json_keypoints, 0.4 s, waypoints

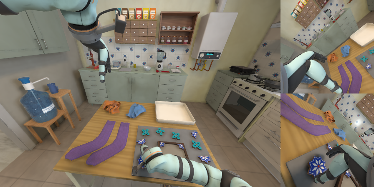R 424 -73 56, 0 0 -100, 100 6 0, 69, tips 13 -1 105, 18 80 105, 3 81 105. L 463 68 527, 0 0 -100, -100 0 0, 81, tips 13 10 103, 18 -89 104, 3 -90 105. Base. Camera 149 -3 622, 87 -13 -48, -13 -99 2
{"right": {"points": [424.2, -72.6, 175.8, 380.3, -75.7, 55.7, 468.6, -70.1, 55.9], "thumb": [12.8, -0.8, 104.7], "index": [17.7, 79.7, 105.3], "middle": [3.5, 81.0, 105.2]}, "left": {"points": [463.3, 67.7, 646.5, 412.9, 67.9, 526.6, 513.5, 67.9, 526.5], "thumb": [12.7, 10.3, 103.3], "index": [17.8, -89.0, 104.3], "middle": [3.4, -89.5, 105.2]}, "base": [0.0, 0.0, 0.000]}

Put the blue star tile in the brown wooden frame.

{"right": {"points": [424.3, -72.4, 170.2, 380.5, -75.4, 50.1, 468.6, -69.9, 50.3], "thumb": [12.8, -1.8, 104.7], "index": [17.7, 80.2, 105.5], "middle": [3.5, 79.9, 105.2]}, "left": {"points": [463.2, 68.0, 646.6, 412.8, 68.1, 526.7, 513.4, 68.1, 526.5]}, "base": [-0.1, -0.2, 0.000]}
